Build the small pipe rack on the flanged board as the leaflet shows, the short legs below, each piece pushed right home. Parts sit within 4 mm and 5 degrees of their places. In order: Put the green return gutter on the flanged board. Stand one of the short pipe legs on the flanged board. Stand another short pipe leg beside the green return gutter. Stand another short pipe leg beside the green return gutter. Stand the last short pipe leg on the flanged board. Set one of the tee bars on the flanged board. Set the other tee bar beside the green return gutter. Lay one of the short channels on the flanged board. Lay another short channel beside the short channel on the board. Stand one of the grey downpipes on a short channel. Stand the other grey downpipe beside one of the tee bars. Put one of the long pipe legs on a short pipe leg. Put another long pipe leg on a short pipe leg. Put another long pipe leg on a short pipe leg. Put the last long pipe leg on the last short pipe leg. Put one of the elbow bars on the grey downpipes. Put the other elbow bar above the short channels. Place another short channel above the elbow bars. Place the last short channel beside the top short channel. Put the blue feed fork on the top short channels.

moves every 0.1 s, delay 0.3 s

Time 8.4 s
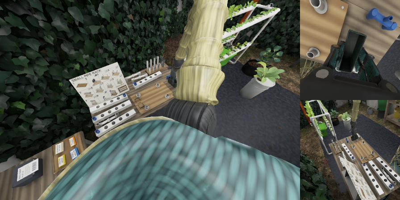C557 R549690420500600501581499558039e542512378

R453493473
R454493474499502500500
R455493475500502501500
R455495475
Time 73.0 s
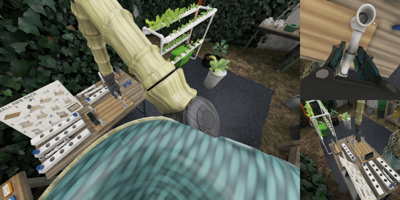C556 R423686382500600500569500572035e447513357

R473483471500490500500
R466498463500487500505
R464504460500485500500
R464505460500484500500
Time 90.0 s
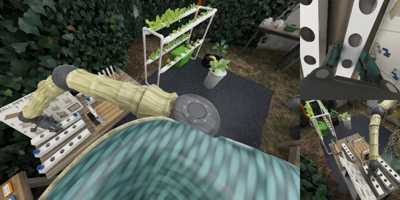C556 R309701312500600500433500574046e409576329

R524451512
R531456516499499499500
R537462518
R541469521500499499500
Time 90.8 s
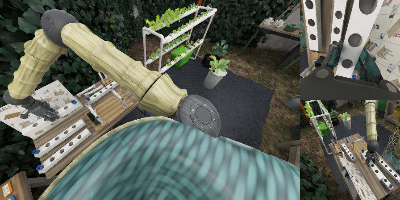C556 R330664323499600500432499573046e428536350

R550493525
R550495525500499499500e537483525
R550497525e539486526
R550498526500499500500
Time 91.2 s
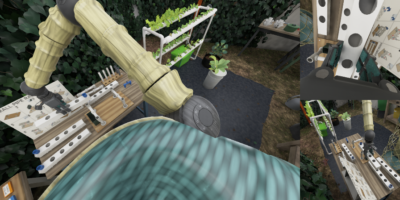C556 R354659336499600500431499572046e443525361

R550497525500498500500
R550497524e540488520
R550497525500499499500e541491520
R550499526e541492518
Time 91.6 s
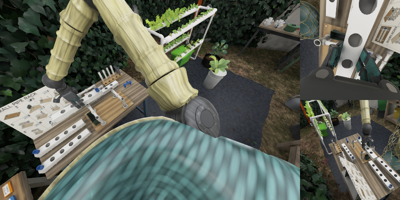C556 R373658345499600500430499571046e461518371

R548500525500499499500e541493517
R544502522e537496514
R538505518e530498511
R523509511
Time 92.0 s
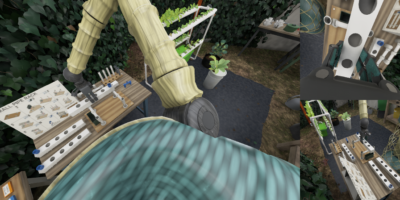C556 R395657356499600500429499570046e479514380

R509511504
R502509501
R499504500
R500501500
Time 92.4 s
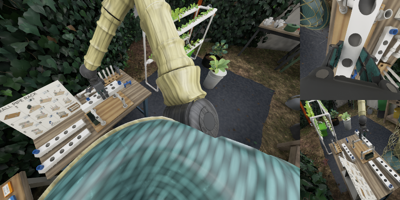C556 R408661363500600500428500570046e486514383

hold
hold
hold
hold
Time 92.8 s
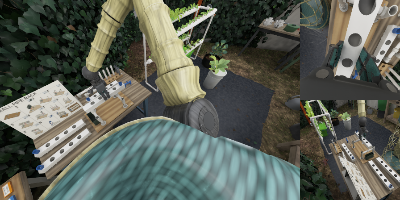C556 R409663363500600500428500570046e486515383

hold
R499498499
hold
hold
R500499499
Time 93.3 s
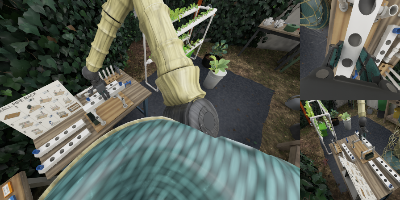C556 R409662363500600500428500570046e486515383

hold
hold
R500501488
R501505478
R500509478
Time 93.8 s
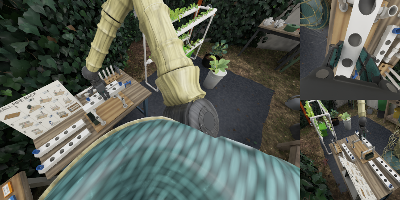C556 R408662363500600500428500570046e486515383

R500513483
R500515491e488509500
R501515498
R501515500
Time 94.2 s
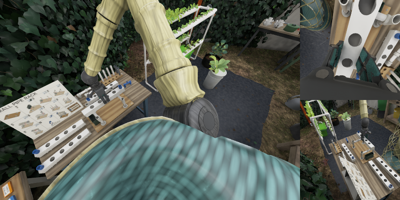C556 R408666355500600500428500570046e479514380

R500514499
R500514499
R500513499
R500508499
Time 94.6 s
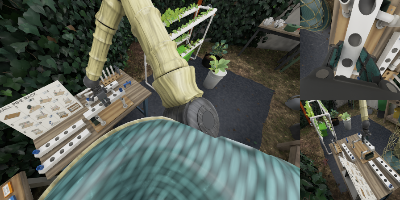C556 R409674354500600500428500570046e474519380

hold
hold
R500503500500500500510
R500503500500500500506
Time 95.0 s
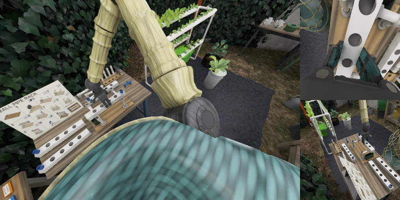C556 R408677354500600500428500570046e472520380

hold
hold
hold
hold
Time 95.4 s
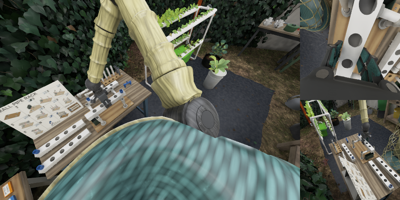C556 R409678354500600500428500570052e472521380

hold
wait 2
R501486499e510494502
R498474498
R488470491
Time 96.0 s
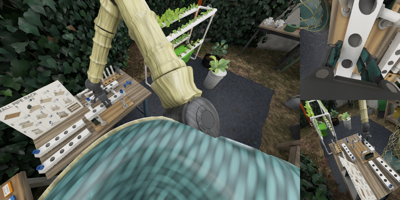C556 R408678354500600500428500570052e472521380

R476473482
R464483474e479496486
R459493471500500499504e469505485
R458500470e464508483
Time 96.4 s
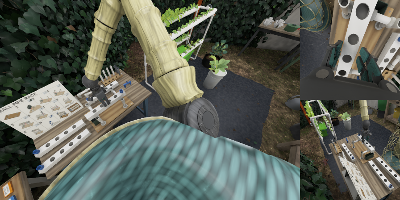C556 R405667351500600500428500570052e473515377

R458502470e463509481
R458503469e464511480
R458504469e465512480
R458505470e466514479
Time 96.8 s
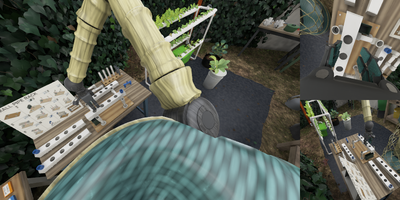C556 R388664339501600500428501570056e458518370

R459507470e467516479
R459507470
R458507470
R459508470500500501500e470520477
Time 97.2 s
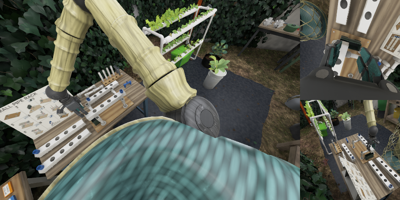C556 R367667324501600500428501570056e443524361

R459509470e472521477
R459511472e472522475
R459512471e472525474
R460515471e473528473
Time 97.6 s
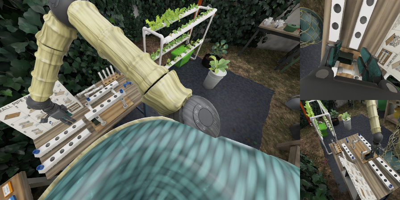C556 R351670313501600500428501570056e429533350

R463519473e476528473
R470522478e479530477
R478523485
R489519493
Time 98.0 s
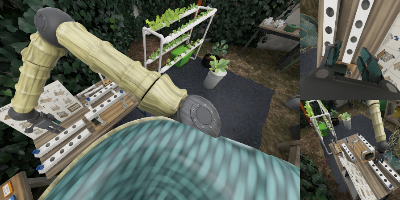C556 R331677299501600500428501570056e417545338

R497514499
R500508500
R500504500500500501500
hold
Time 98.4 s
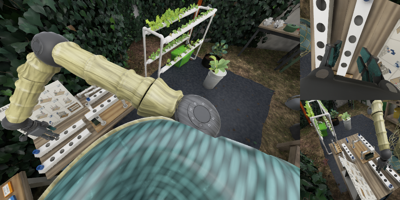C556 R325686294501600500428501570056e412555333

hold
hold
hold
R501500500
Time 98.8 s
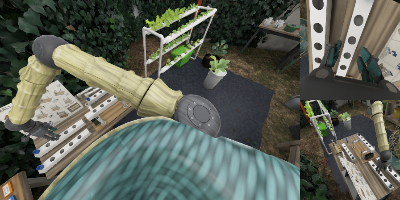C556 R325687294500600500428500570056e412555332

R501500501
hold
hold
hold
R500512501
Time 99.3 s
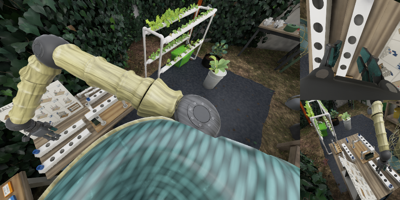C556 R325687295500600500428500570056e412555333

R500525501500501500500
R501531501
R500530501e497524499
R500526499
R500520500
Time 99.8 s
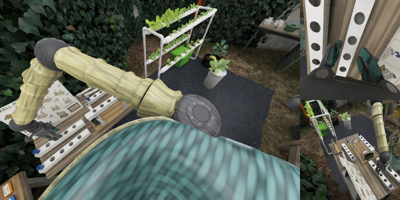C556 R325694295500600500429500570056e410561331

R500511500
hold
hold
R501500500500500500460
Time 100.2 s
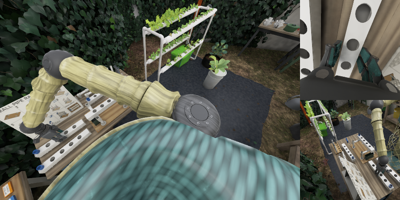C556 R325704295500600500429500570056e410569331

R500500500500500500460
R500500500500500500460
R500500500500500500490
R500500500500500500490
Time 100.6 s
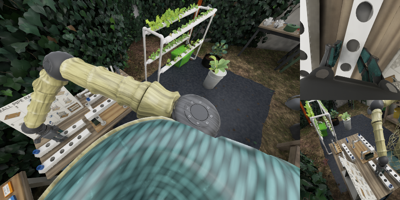C556 R325705295500600500429500570045e409569331

R500500499500500500490
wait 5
R500486501
R501470501500501500500
R501455503500503500500e508465508
R503447505500504500500e511461511
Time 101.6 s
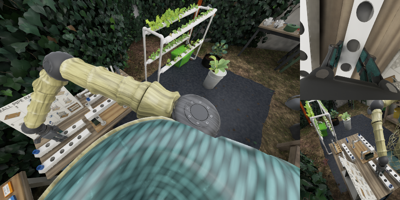C556 R325704295500600500429500570046e410567331

R504444510500507500500e513459512
R505447514500511500500e515460512
R507453517499515500500
R508459519499518499500
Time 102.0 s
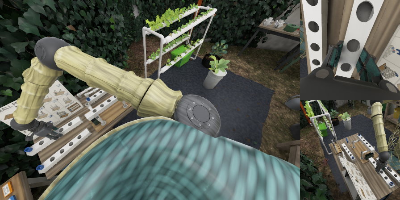C556 R326684297499600500433499574046e414550335

R508468520500519499500
R508475519500518500500
R509480518500518500500
R509483518500519500500e511483507
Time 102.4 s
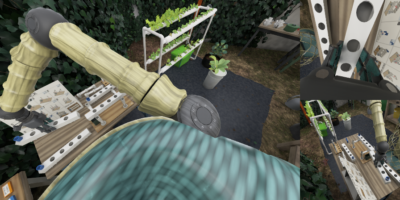C556 R329664306500600500455500589046e421535339

R509487516500519500500
R509490515500518500500
R509491515500518499500
R509491515500518499500
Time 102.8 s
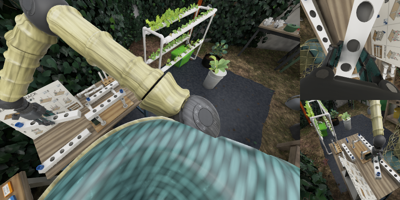C556 R333657313499600500479500598046e426527342

R510493515500518500500
R510494514500518500500e508489502
R510495513500518500500e507490502
R510496513500518500500e506489500
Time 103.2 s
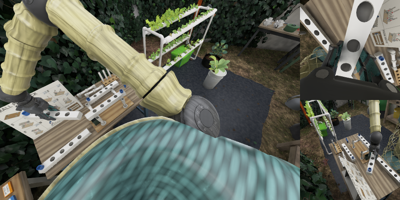C556 R337654319500600500507500600046e429521342

R510496512500518500500e506489499
R511497512500518500500e505491499
R510497512500518500500e505490499
R511498512500518500500e504491498
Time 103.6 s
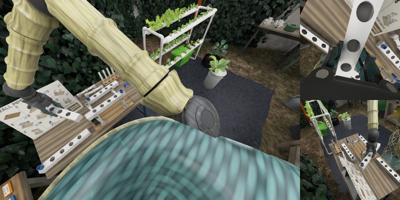C556 R341652325500600500535500594046e432516342

R511499511500519500500e504491497
R511499512501519500500e504491497
R511499511500518500500e504491497
R512500510500518500500e503492497
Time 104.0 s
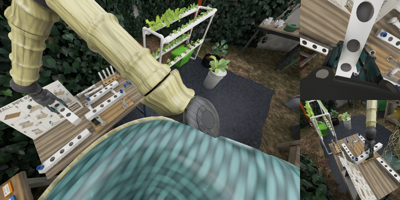C556 R346652330500600500560500580046e434512341

R512499510500518500500e503492496
R511499511500518500500e503492496
R512500510500518500500e503492496
R513500510500518500500e503492495
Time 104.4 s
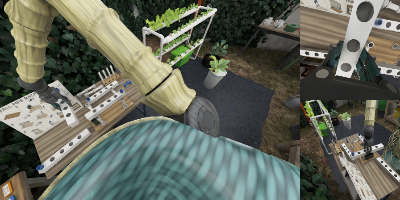C556 R352652336500600500582500557046e436508340

R513500510500518499500e503492495
R513499509500518500500e502492495
R513500509501518500500e502492495
R514500509500518500500e502493495
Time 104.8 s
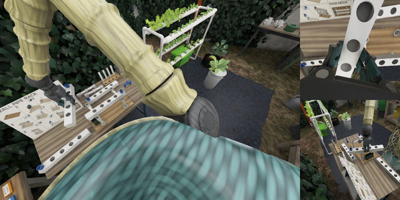C556 R356652340500600500594500534046e438504338

R515500510500519500500e503493495
R515500510500519500500
R515501509500518500500
R515501508500518500500
